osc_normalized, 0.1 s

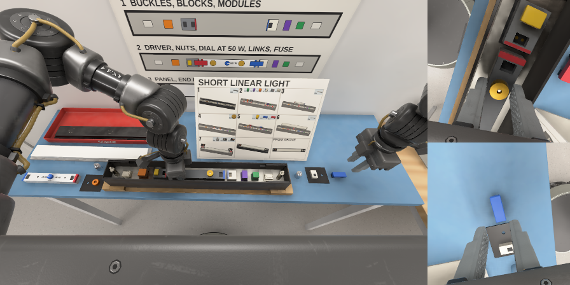R 386 -454 953, 0 0 -100, -100 2 0, 27. L 371 109 924, 0 0 -100, 99 14 0, 28. Base. Head 0 57. Camera 120 -1 1497, 54 0 -84, 0 -100 0

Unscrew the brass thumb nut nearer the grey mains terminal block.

[0.000, 0.000, 0.000, 0.000, 0.000, 0.000, 0.51, 0.000, 0.003, 0.000, 0.000, 0.001, -0.332, 0.49, 0.000, 0.000, 0.000, 0.000, 0.000]
